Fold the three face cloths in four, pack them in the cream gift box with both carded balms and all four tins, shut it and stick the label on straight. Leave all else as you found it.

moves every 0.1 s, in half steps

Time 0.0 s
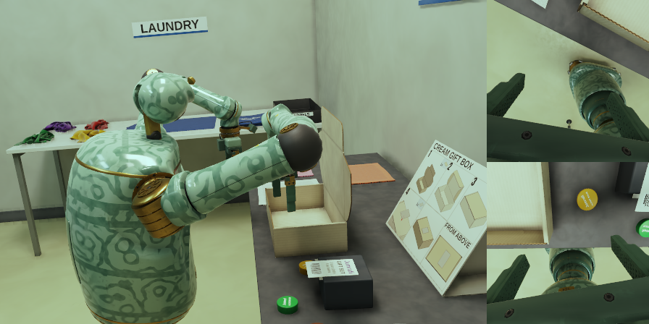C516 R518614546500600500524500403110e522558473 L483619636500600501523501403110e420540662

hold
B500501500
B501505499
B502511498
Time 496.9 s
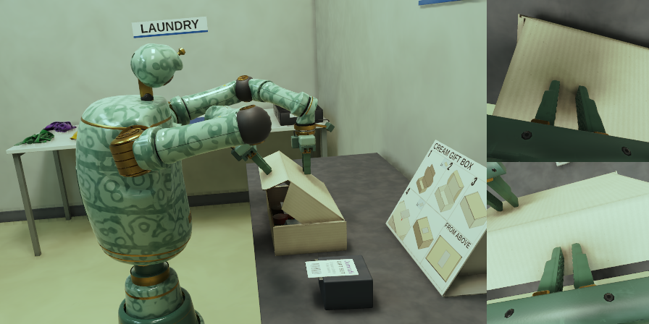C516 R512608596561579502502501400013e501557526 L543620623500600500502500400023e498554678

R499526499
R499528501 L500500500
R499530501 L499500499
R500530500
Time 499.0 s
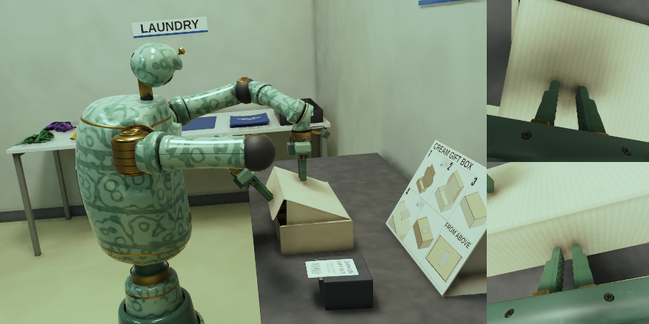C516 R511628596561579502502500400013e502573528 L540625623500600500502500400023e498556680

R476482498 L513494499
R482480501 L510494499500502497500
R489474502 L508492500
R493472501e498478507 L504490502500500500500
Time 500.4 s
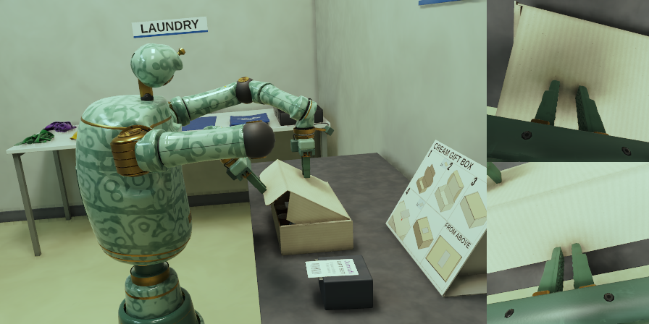C516 R507622596561579501502500400013e503566530 L543623623500600500502500400023e498555678

hold
R503504500499500499500
R506508500 L499500499
R508510500
R510512499
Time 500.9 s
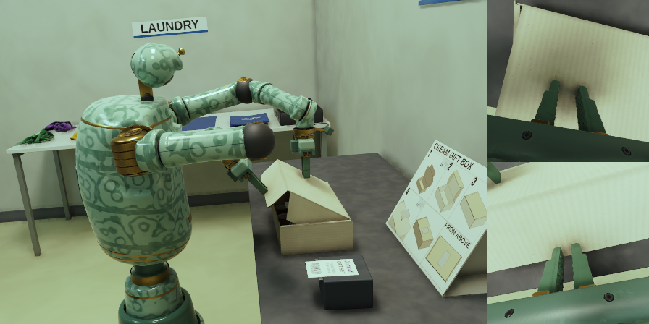C516 R508623596562579501502500400013e503567530 L543623623500600500502500400023e498555678

R513512499 L499500501
R516510499
R517508501
R517506501 L499502499
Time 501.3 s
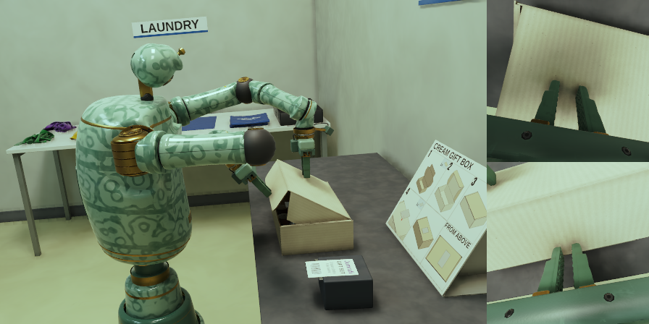C516 R511625596561579501502500400013e503571528 L543623623500600500502500400024e498555679

R514506501
R514504501 L497502500
hold
hold
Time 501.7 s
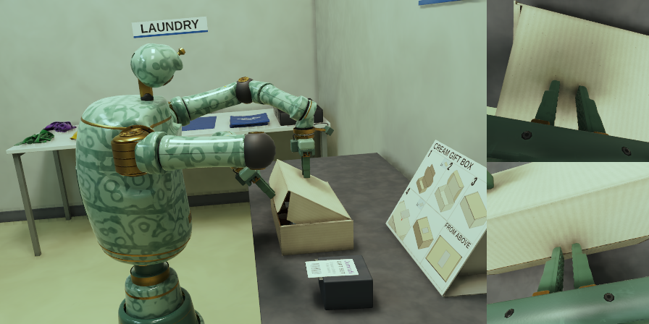C516 R513627596561579501502500400013e502572527 L543623623501600500502500400023e498555679

hold
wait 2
R504500499 L497504500
R508502500 L496506498
R511506500501502499500 L494508500500500503500
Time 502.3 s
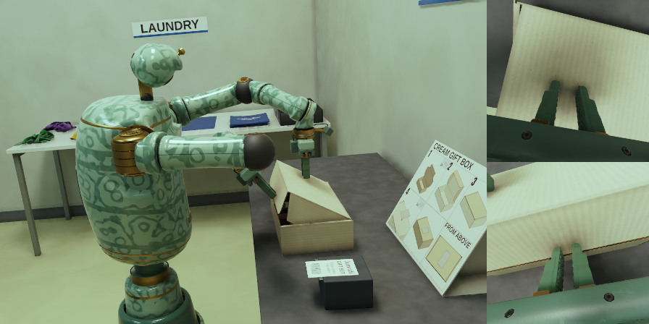C516 R514627596562579501502500400013e502573527 L542623623500600500502500400023e498555679

R511508500 L494508500
R510508499 L497506500
R508508500 L496506498
R508508500 L494506500
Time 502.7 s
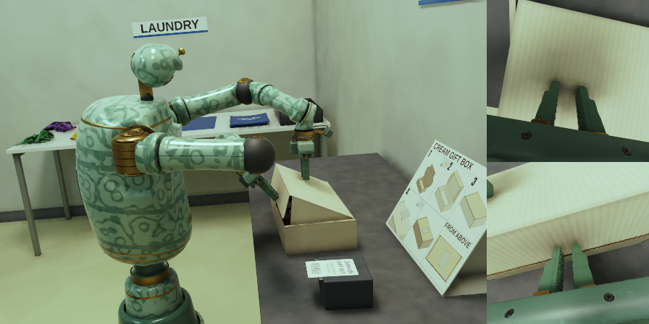C516 R516629596562579501501500400013e502575526 L542624623500600500502500400023e498556679

R508508500 L494506500
hold
hold
hold
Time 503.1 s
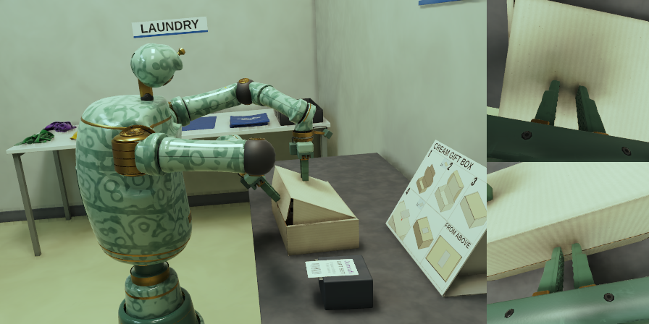C516 R517630596562579501501500400013e502576526 L541625623500600500502500400024e498556679

hold
hold
R486496499 L503498500
R470494500 L506494500
R464490503499498499500e502490520
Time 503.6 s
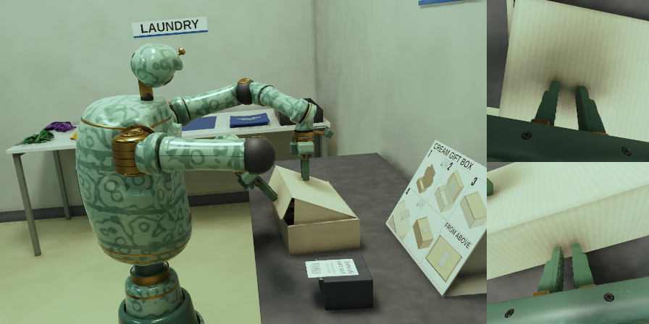C516 R514629596562578501501500400013e502575527 L542625623499600500502500400023e498556679

R463488507 L503494500
R464482517
R465478530
R474482540
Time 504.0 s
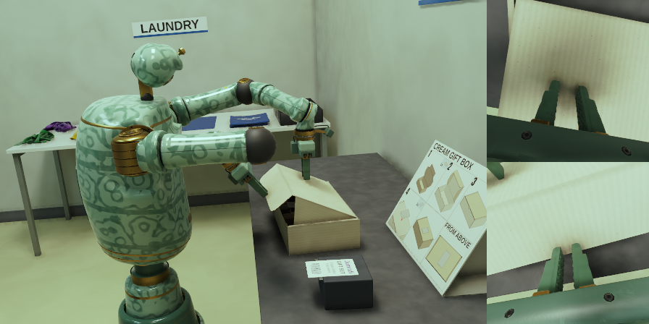C516 R507626599562578501502500400013e503570534 L542624623499600500502500400024e498556678

R485486546
R492492551 L499500501501500499500
R496496555e498502554
R499498555e497510549
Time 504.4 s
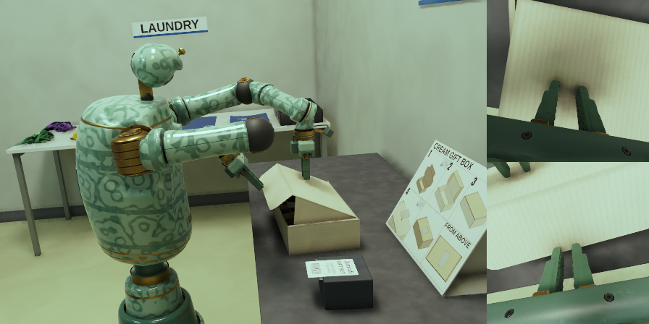C516 R505624610562578501502499400013e503567546 L542624623500600500502500400024e498556678

R501498551
R501498545
R501502540
R507510531
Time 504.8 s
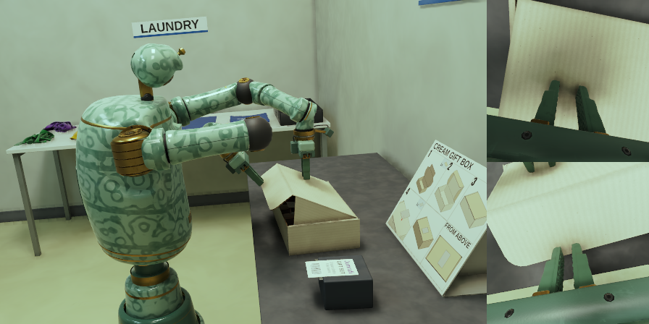C516 R505624620562579501502499400013e502568555 L542624623500600500502500400024e498556678

R512516525
R508512514
hold
hold
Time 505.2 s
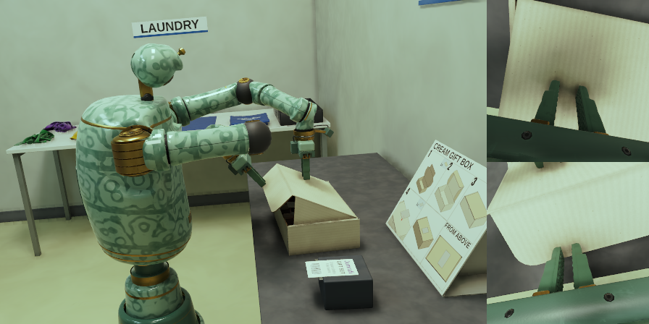C516 R507626623562578501502500400013e502571557 L542624623500600500502500400024e498556678

hold
R503502500
R506506500
R510508499
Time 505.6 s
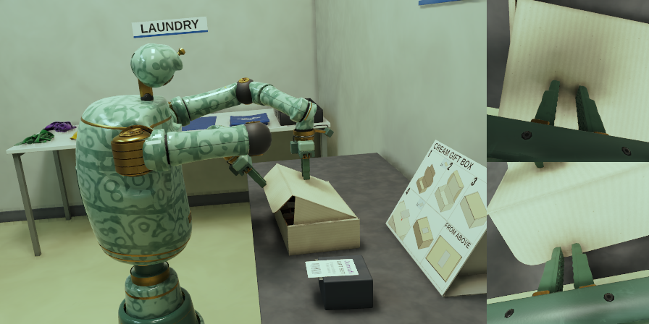C516 R508627623562579501502500400013e502572557 L542624623500600500502500400024e498556678

R511508500
R514508501
R514506501501502501500
R516504499e502518490
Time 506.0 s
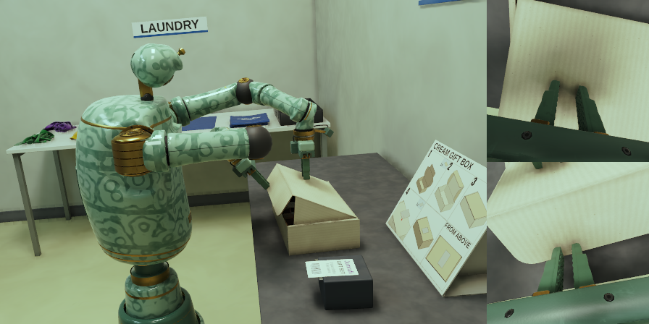C516 R510629623561579501502500400013e502574555 L542624623500600500502500400024e498556678

R518502499
R518502499
R518500499
R518500499
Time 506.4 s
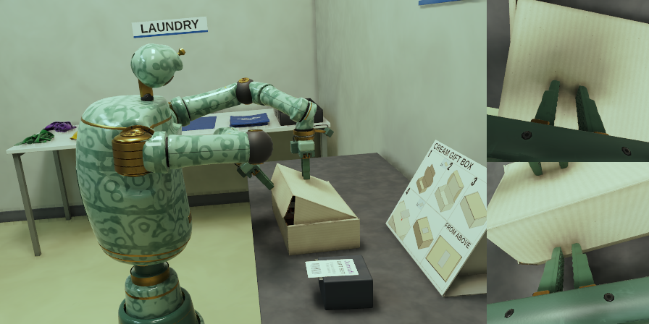C516 R514629623561579501501500400013e502577554 L542624623500600500502500400024e498556678

R517500501
R514498501
R511498500
R508498500
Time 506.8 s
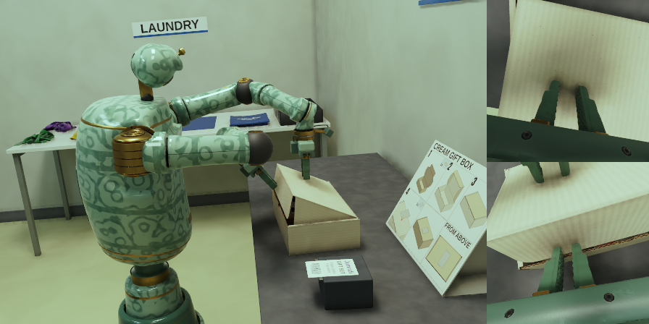C516 R516629623561579501501500400013e502577553 L542624623500600500502500400023e498556678

hold
hold
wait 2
R503498500
R503496500
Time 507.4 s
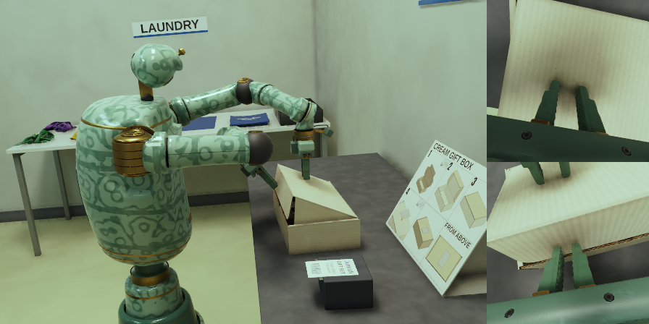C516 R517629623561579501501500400013e502577553 L542624623500600500502500400024e498556678

R504496499499498499500
R504496499
R506496500
R507496502
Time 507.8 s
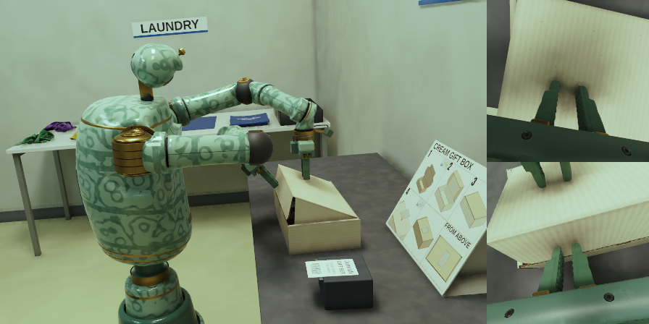C516 R517628623562579501503500400013e502577553 L542624623500600500502500400024e498556678

R507496499
R507498499
hold
hold
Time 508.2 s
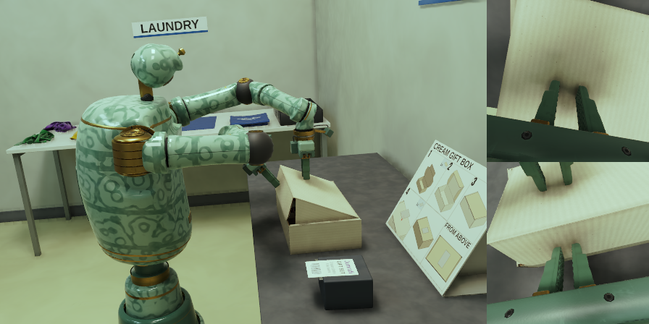C516 R518628623562579501502500400013e502577552 L542624623500600500502500400024e498556678

hold
hold
hold
R492500500 L501496499
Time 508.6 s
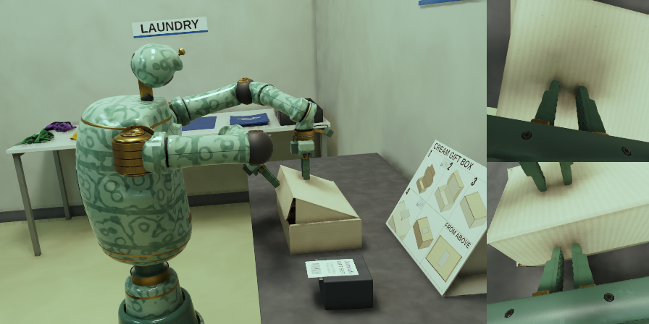C516 R518628623562579501502500400013e502577552 L542624623500600500502500400024e498556678

R480502499501502499500 L504494499500502500500
R473502500 L507492499
R472500499 L511494500
R467492500 L520498501
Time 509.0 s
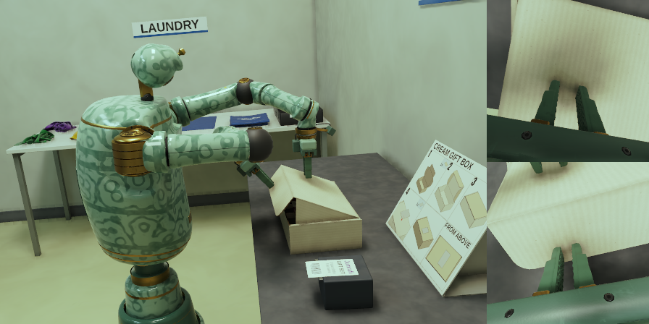C516 R513628623562578501502500400013e502575554 L545623623500600500501500400023e498556677

R467484500 L527504500
R476482500 L530508500
R489480500 L528510501499500499500
R496480498 L524510500
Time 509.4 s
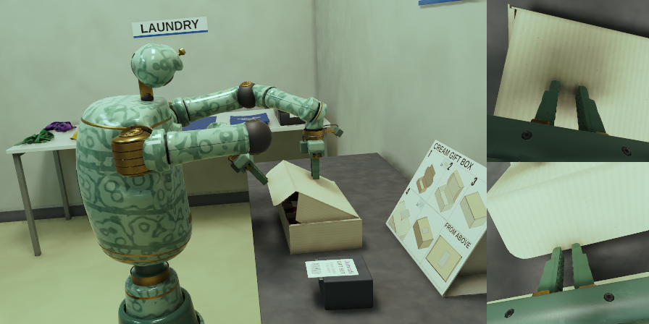C516 R509624623562578501502500400013e502571556 L551625623500600500501500400023e500559674

R499482499e500494497 L518510499
R500490500 L511508500
hold
hold
hold
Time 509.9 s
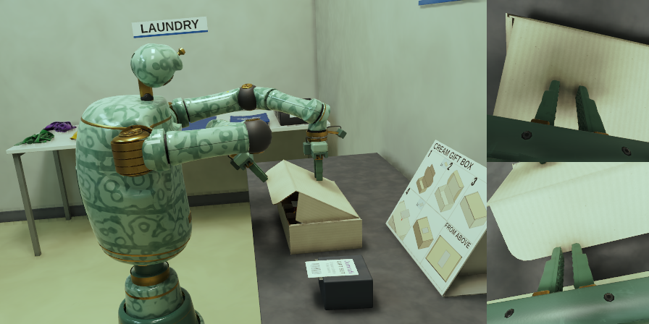C516 R509622623562578501502500400013e502570555 L553626623500600500501500400024e500561672

hold
R503502500
R508506500 L500500500500498500500
R511508500499500501500
R513508499
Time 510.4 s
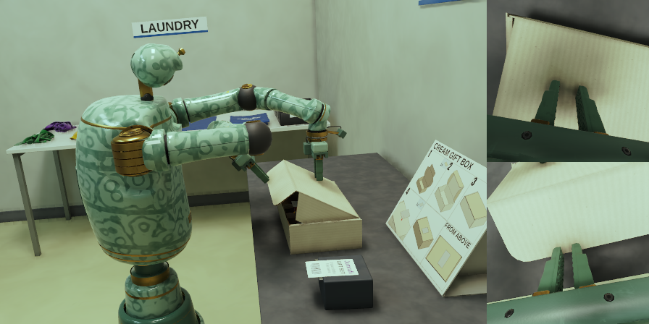C516 R510623623562579501502500400013e502571555 L553626623500600500502500400023e500561672

R513510499 L497502500
R511514500
R511516500 L497502500501500501500
R513516499
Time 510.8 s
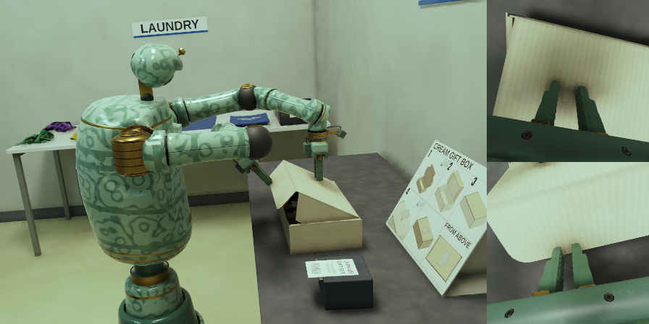C516 R513626623561579501502500400013e502574554 L553626623500600500502500400024e500561672

R513518499 L497502500
R513518499 L497502500
R516516499 L497502500
R516514499 L497502500
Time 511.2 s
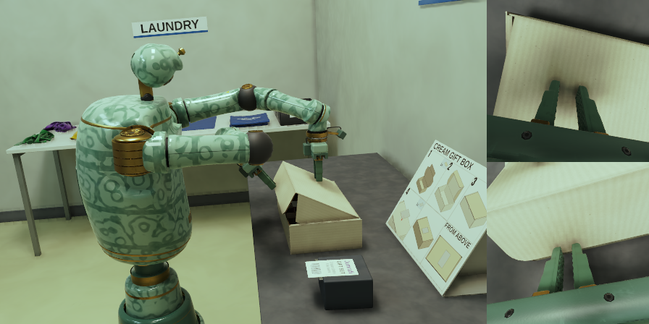C516 R515630623561579501502500400013e502578553 L552626623500600500502500400024e500561672

R516512499
R514512501 L497502500
R514512501 L497504500
R513510499
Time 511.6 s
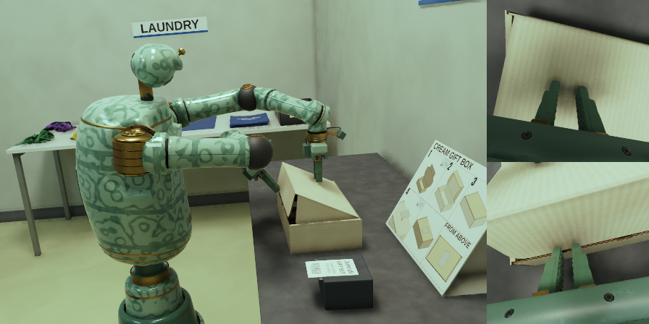C516 R518632623561579501502500400013e502580553 L552627623500600500502500400023e500561672

R513508499 L497504500
R511508500 L497504500
L497504500
hold
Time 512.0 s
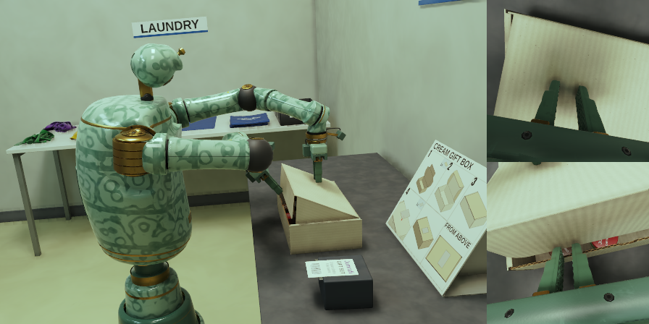C516 R520634623561579501502500400013e502582552 L552627623500600500502500400023e500561672

R503498500
L497502500500500500500
hold
hold
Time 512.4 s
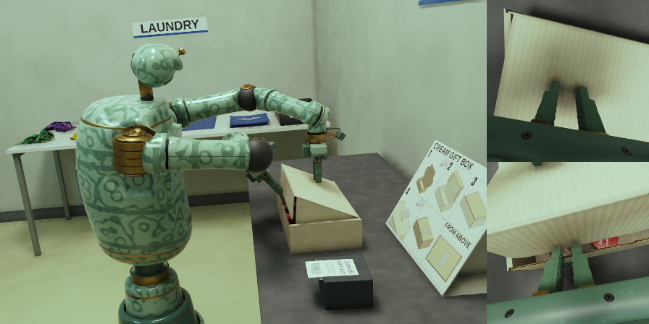C516 R521634623561579501502500400013e502582552 L552627623500600500502500400023e500561672

R501504499 L497504500
R500508500 L494510500
R499508501 L493514501
R496504501 L493514501
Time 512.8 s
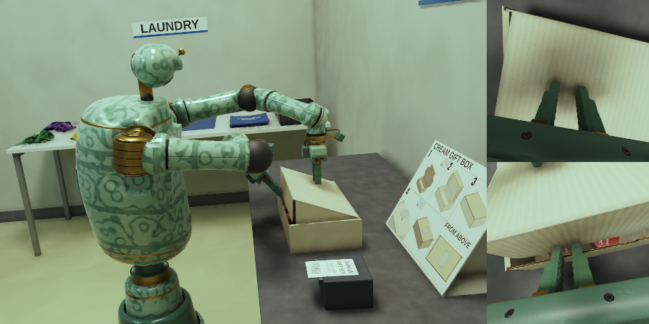C516 R520635623561579501502500400013e502583552 L551629623500600500502500400023e500562673

R494500500 L494512500
R493500498 L494512500
hold
R500498500
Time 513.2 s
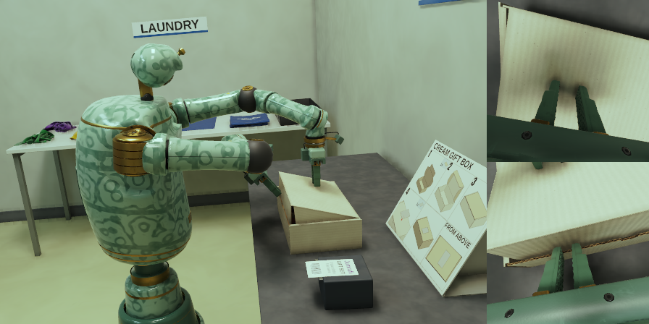C516 R519636623561579501502500400013e502583552 L551631623500600500502500400023e500563673

hold
hold
R492494497 L497504500
R483490494 L496506501
R479486492501500499500 L496508501
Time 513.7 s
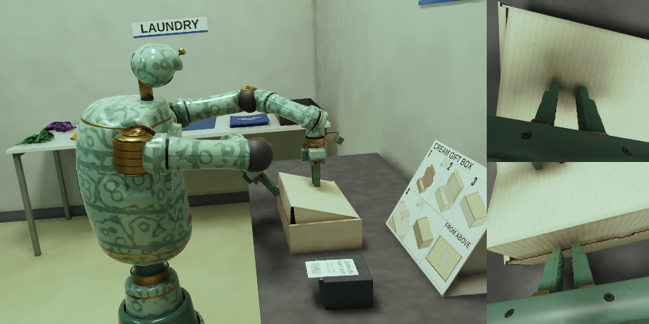C516 R517635623562579501502500400013e502582552 L550631623500600500502500400023e500563673

R479486492 L496508501
R479486492e501492499 L497508500
R480488494 L497508500
hold
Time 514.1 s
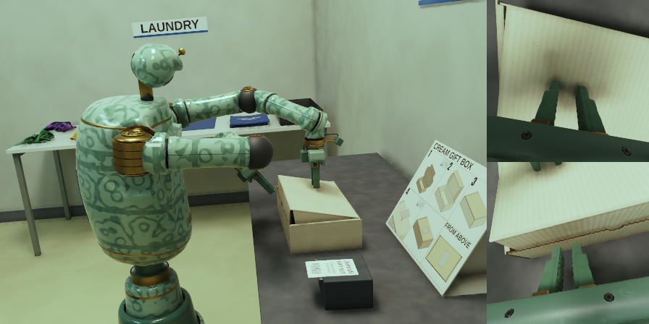C516 R513632621562579501502500400013e502580552 L550632623500600500502500400023e500563673

R494498500
hold
hold
hold
L497506500
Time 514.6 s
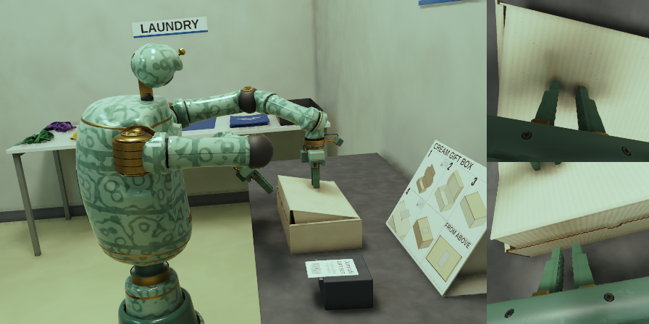C516 R513632621562579501502500400013e502579552 L550632623500600500502500400023e500563673

L497508500
L496510501
L496510501
L496512501
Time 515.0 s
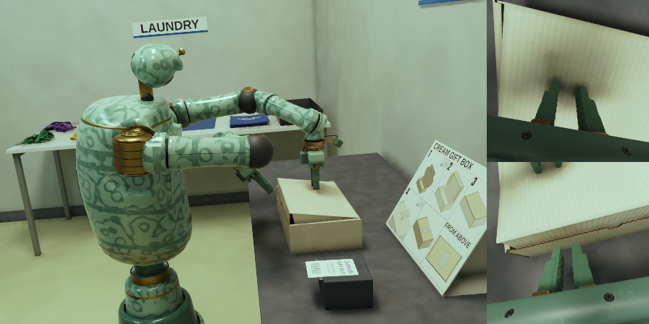C516 R513632621562579501502500400013e502579552 L550633623500600500502500400023e500564674

L499512501
L497516500500500500500
L496520501
L500500500
